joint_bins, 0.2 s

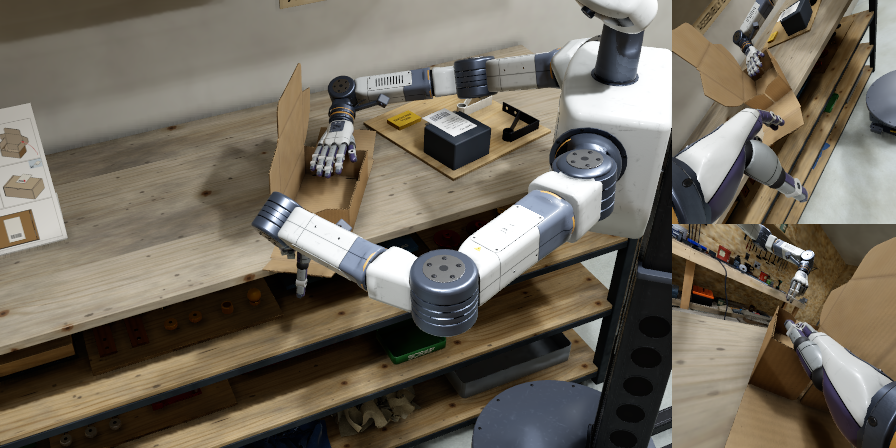R joints 62 27 -64 44 130 -85 -84, 596 -130 19, -24 44 -86, 0 89 46, 28, tips 53 105 74, 27 143 97, 4 153 102, -18 145 97, -40 123 85. L joints 84 65 -87 89 120 -68 -63, 532 306 107, 0 1 -100, -17 99 1, 96, tips 15 12 123, 23 -105 124, 6 -106 125, -10 -40 66, -21 -39 62. Torso joints 693. Base. Camera 73 1402 1121, 27 -75 -61, -95 -32 -3

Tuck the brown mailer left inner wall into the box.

128 128 128 127 128 128 128 77 128 128 128 128 128 128 128 128 128 128 128 128 128 128 128 117 119 129 104 130 128 109 255 128 128 128 128 128 128 128 128 128 128 128 128 128 128 127 128 128 128 128
